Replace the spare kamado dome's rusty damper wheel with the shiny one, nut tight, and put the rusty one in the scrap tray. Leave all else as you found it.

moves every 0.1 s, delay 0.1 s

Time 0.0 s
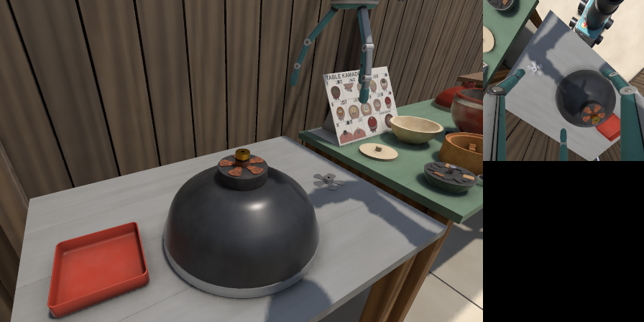C529 R552535397500600500423500436175t500404700i583548700m417548700e639478419

R500499498
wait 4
R500499499
hold
hold
hold
R500499498500504500500
R500499498500523500500t500506500i495497500m505497500
R500499498500545500500t500512500i490494500m510494500e503488495
R500499498500562500500t500512500i490494500m510494500
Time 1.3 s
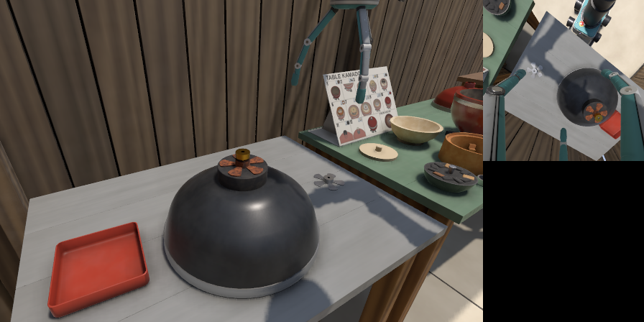C529 R552535397500600500416500445171t500408700i580546700m420546700e639477419

R500498498501570500500t500511500i491495500m509495500
R500498498500572500500t500511500i490495500m510495500e507479490
R499499498500570500500t500511500i490495500m510495500
R493500497500556500500t500511500i491495500m509495500
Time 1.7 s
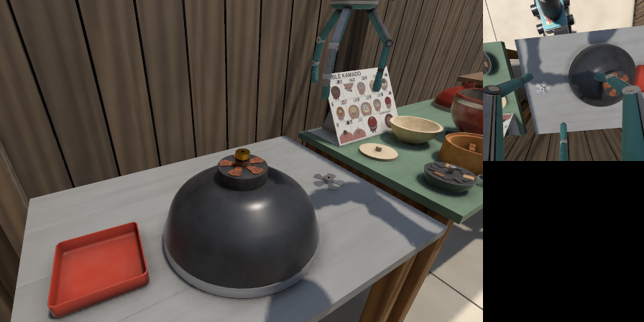C529 R552535397500600500402500518140t500424700i566538700m434538700e641471417

R486501494500540500500t500511500i491494500m509494500
R476504490501527500500t500511500i491494500m509494500
R468505487501522500500t500511500i490494500m510494500
R463507484501521500500t500511500i490494500m510495500e465496484
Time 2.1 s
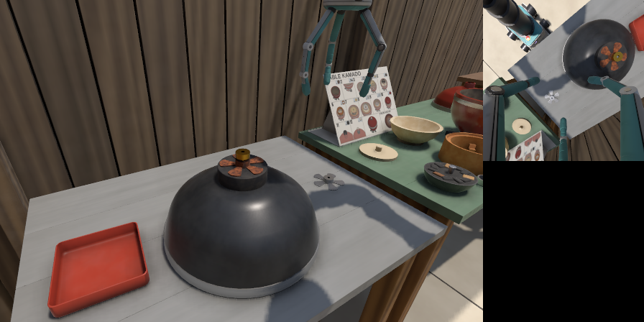C529 R547536395500600500420500560112t500438700i555531700m445531700e638467413

R459508483500522500500t500511500i490494500m510494500e461498482
R458509483500523500500t500511500i490494500m510494500e461499480
R457510483500523501500t500512495i490494498m510494499e461501480
R457512484500524501500t500512485i490494489m510494489e461503479
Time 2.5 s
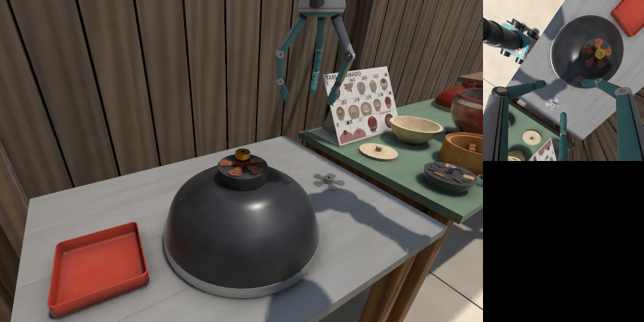C529 R534539391501600500438501578083t500453700i542524700m458524700e626466407

R458513484501524501500t500512475i490494479m510494479
R459515484500525501500t500511474i489494471m510494471
R459517484500525501500t500506494i494497495m506497495
R460519484500525501500t500514494i483491493m517491493
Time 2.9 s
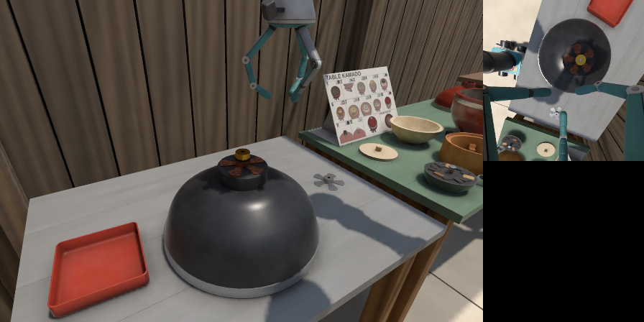C529 R520543386501600500461500592048t500470671i526515673m473515674e613467400

R462522484501524500500t500501496i499499494m502499493
R464525485501524500500t500505495i492496493m508495493e465515475
R467529486501523500500t500500498i503501495m498501495e468516476
R473531489500522501500t500497499i504503498m496502498
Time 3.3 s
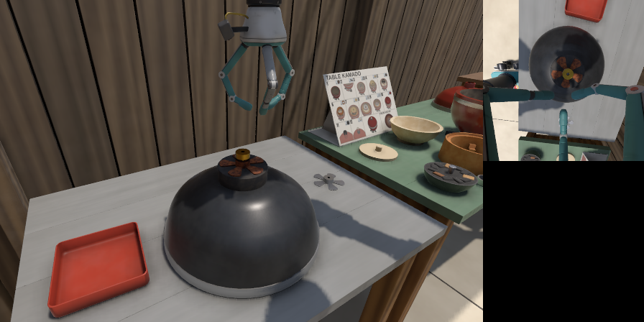C529 R507552381501600500491500600030t500477669i518511670m482510670e598472390

R479533491500521501500i506504498
R487529494500520501500i505503499m495503499
R493524496500517501500
R497515498501512500500
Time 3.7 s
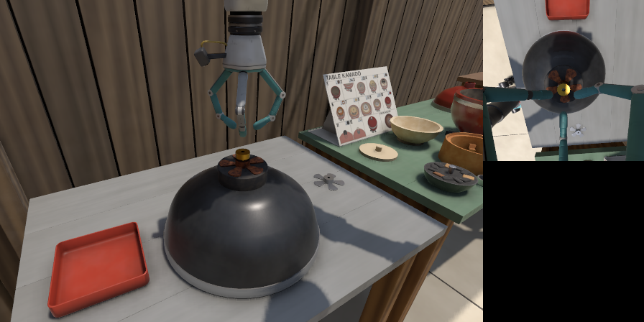C529 R501561379501600500511500599043t500472667i524514668m476514667e593476388

hold
hold
R500499498500501500500
hold
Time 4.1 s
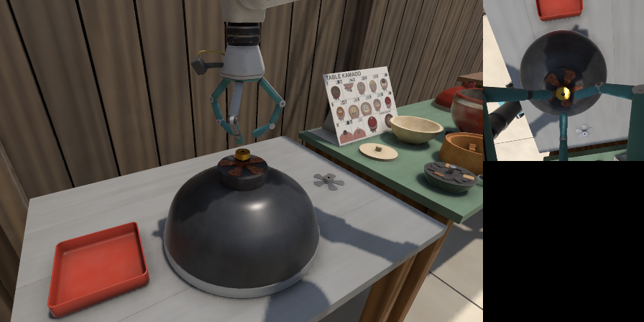C529 R501564379501600500519500598043t500472667i525514667m476514667e591477387

hold
R501504499500506501500
R501509499500511501500
R501515499500517501500e498502499
R501518498500520500500e497503497
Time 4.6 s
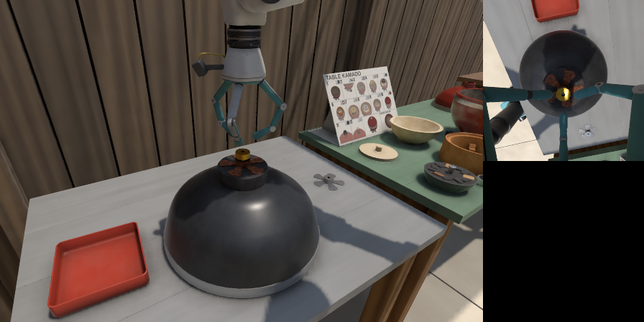C529 R501566379500600500526500596043t500472667i525514667m476514667e592477387

R501519498500522500500e495503496
R500517498500523500500
R500514499500523500500
R500511499500521500500
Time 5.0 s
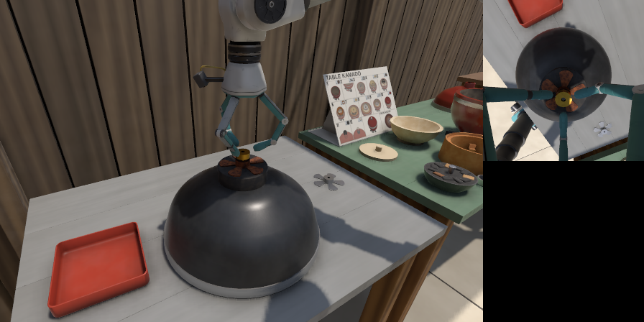C529 R501572379500600500549500587043t500472667i525514667m476514667e591477386

R500508499500517500500
R500506499501513500500t500503500i498499500m502499500
R500504498t500508500i493496500m507496500
R500503498t500512500i490494500m510494500
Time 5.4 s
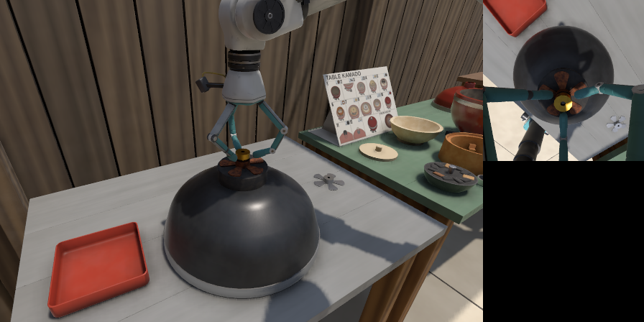C529 R501575379500600500565500576041t500474667i524514667m477513667e590478386

Rt500510500i490494500m509495500
Rt500505497i494496497m506496497
R501501499500500500500t500513490i484491489m516490489
Rt500522483i475485480m526485480
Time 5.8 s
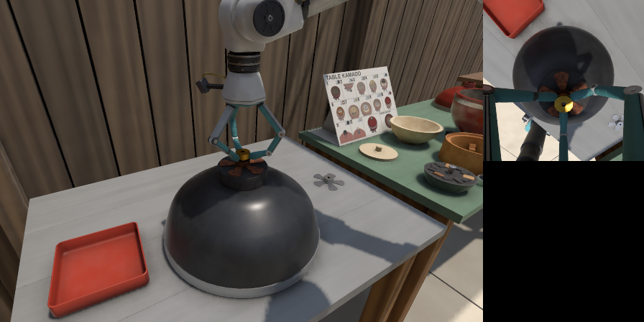C529 R501575379500600500566500575025t500481667i517510667m483510667e590478385

Rt500518488i479488486m522488486
Rt500515491i483490489m518490489
R501498499500497500500t500518489i479487487m522487486
R501498499500491500500t500520487i476486484m525486484
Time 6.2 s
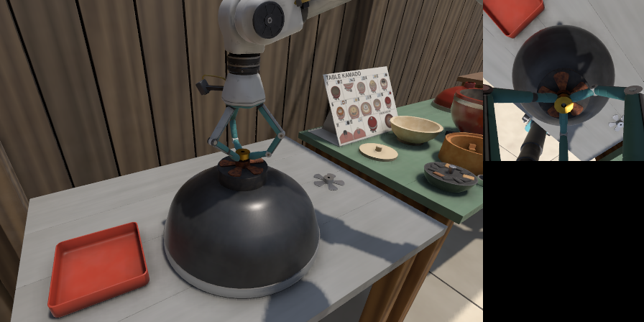C529 R501576379500600500566500575024t500482665i516510665m484510665e590478385

R501499499500485500500t500521486i475485483m526485483
R501498499500482501500e500505505
R501498499500480501500
R501498499500480501500t500521487i478483484m528487483
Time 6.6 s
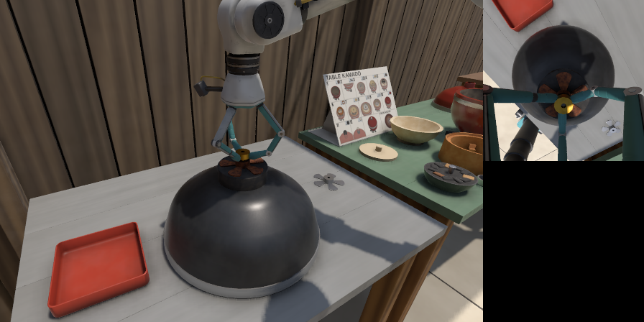C529 R501576379500600500554500584024t500482665i514512665m482507665e590479386

R502498499500480500500
R502498499500480500500i480480484m530490482
R502498499500479500500e500506504
R502498499500479501500
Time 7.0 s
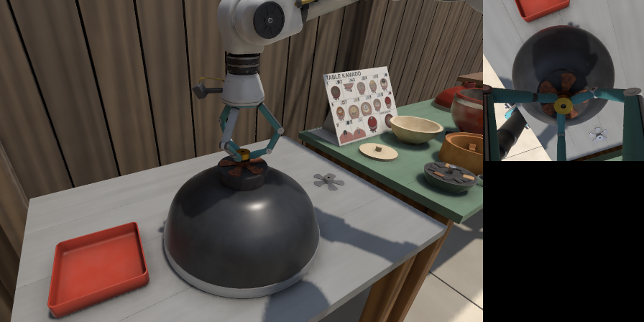C529 R501576379500600500535500594024t500482665i513512665m481506665e590480388

R502498499500479501500i480480484m531491482
R502498499500479500500
R501498499500475500500
R500498500500468500500i475485483m525485483e499511506
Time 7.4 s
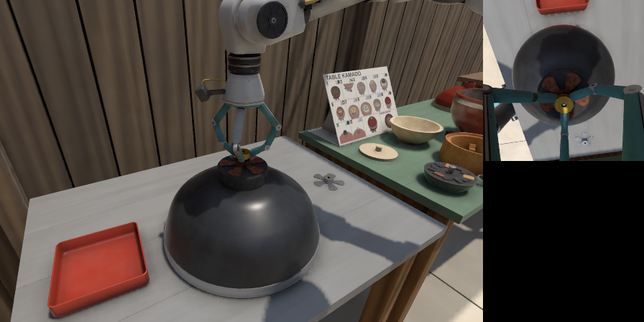C529 R501576379500600500513500599024t500482665i518507665m486512665e591481389

R499498500499457500500t500519488i474487484m522484485
R499498500499444500500t500518489i475489485m520485486e499515508
R499498499500435500500t500518490i476489486m520486487
R499498499500429500500t500516491i479490488m518488488e500516507
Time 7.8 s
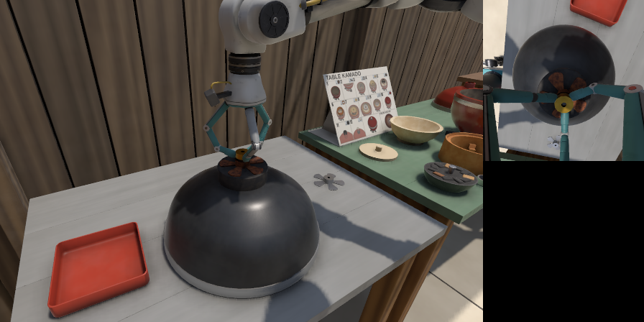C529 R501576379500600500455500590024t500482665i518508665m486510665e591486392

R499499499500427500500t500517491i478489487m519487488
R500499499500427500500t500518490i477488486m520487487
R500499499500427500500m521487486e499517507
R500499499500427500500
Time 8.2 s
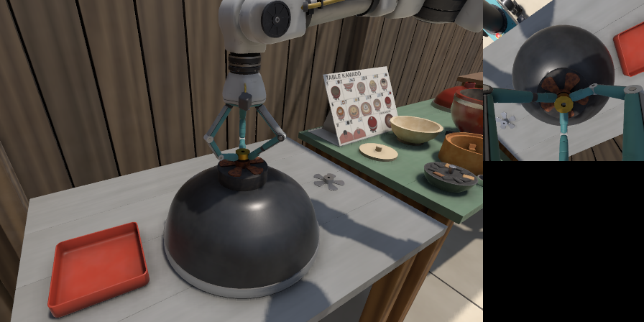C529 R501576379500600500408500539024t500482665i517509665m485510665e591490395

R500499498500426499500e498515503
R500499498500426500500
R500498498500426500500e498514503
R500499498500426500500
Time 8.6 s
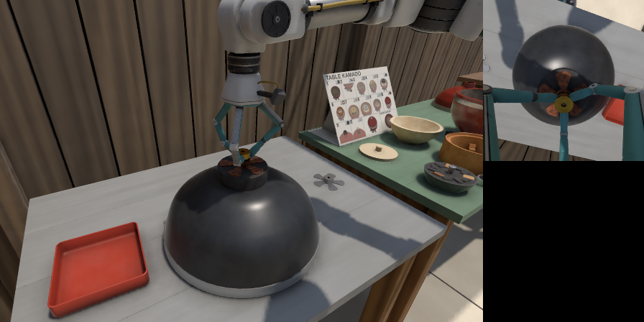C529 R501576379500600499413500451024t500482665i517509666m485510665e591495397

R500499498501426500500e497511501
R500499498501427500500i478489487m520487487
R500498498501427500500e499509501
R500498498500427500500
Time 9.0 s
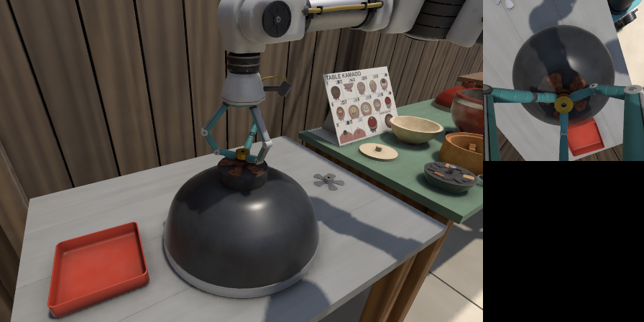C529 R501576379500600500467500406024t500482665i517509665m484510665e591498398

R500499498500426500500t500515492i480489488m519488488e499509501
R500499498500426500500t500516491i479489487m520488487
R500498499501426500500t500518490i478488486m521487486
R500499499501427500500e499509501
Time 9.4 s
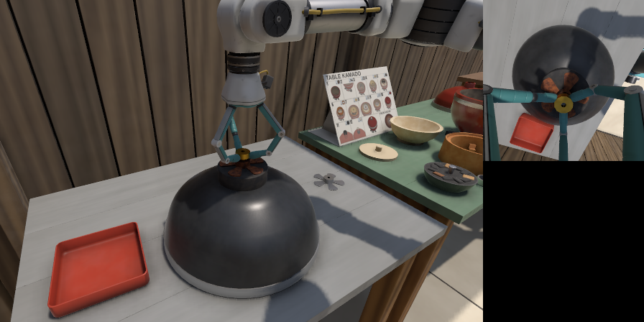C529 R501575379500600500555500416024t500482665i516510665m484509665e591502399

R501499499500427500500m522487486
R501498499500427500500e499507501
R501498499500437500500t500509495i488493494m512493494
R500498499500457500500t500501500i499500501m501500501
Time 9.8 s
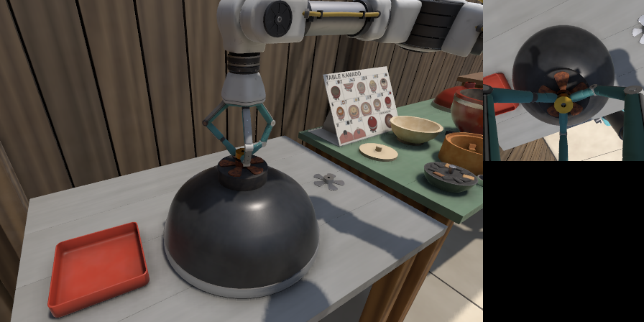C529 R501575379500600500596500472024t500482665i516510665m484509666e591504399

R500499499500490500500t500499500i500500501m500500501
R500499498500526500500t500499500i501501500m500501500e499497498
R500500498500552500500t500498499i501500499m500501499
R500499498501567500500t500498499i502501499m499501499
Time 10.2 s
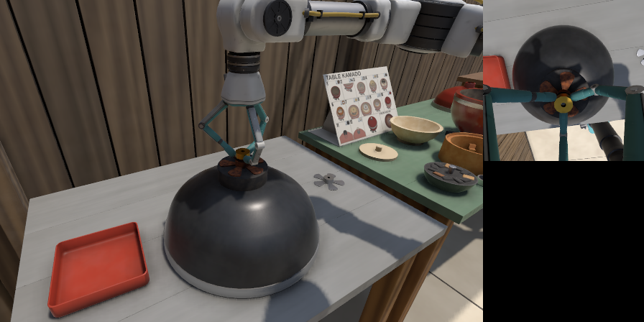C529 R501575379500600500596500472029t500479666i518511667m482511667e591504399

R500499498500572500500t500498499i502501499m498500499e499492497
R500499499500574500500
R500499499500575500500t500499501i501501500m498501500
R501499499500575500500t500499502i501501501m498501501e498493497
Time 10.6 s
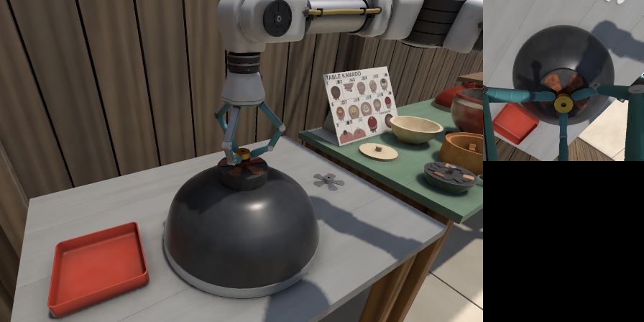C529 R501575379500600500555500416033t500477665i520512666m480511666e591502399

R500499499500575500500t500499502
R500499498501574500500e500490496
R500499498500574500500t500499501i501500501
R501499498500574500500e499490496
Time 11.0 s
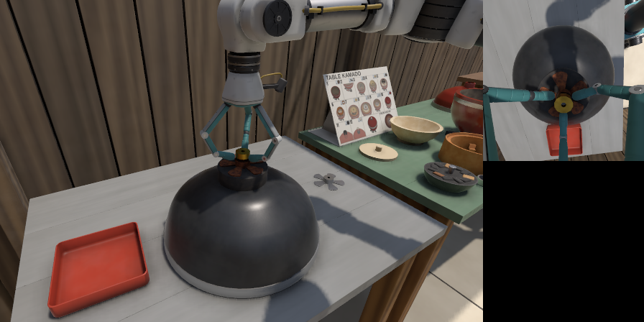C529 R501575379500600500475500403036t500476667i521512667m479512667e591499398

R500499499500575500500
R501499499500575500500e499488495
R500499498500575500500
R500499498500575500500
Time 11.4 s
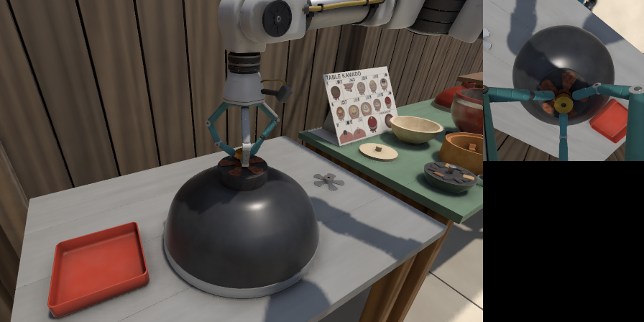C529 R501575379500600500412500453036t500475668i521512667m479512667e591495397

R500499498500575500500e498489493
R500499498500574500500
R500498499500574500500e498486492
R501499498500574500500
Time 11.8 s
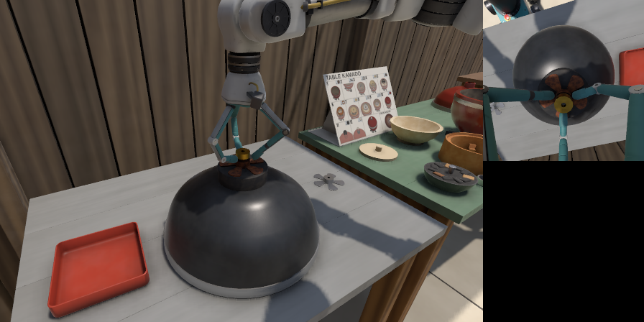C529 R501575379500600500406500533036t500475668i521512667m479512667e591491395

R500500499500575500500e499487491
R500499499500575500500
R501499498500575500500e499483488
R500498498500575500500
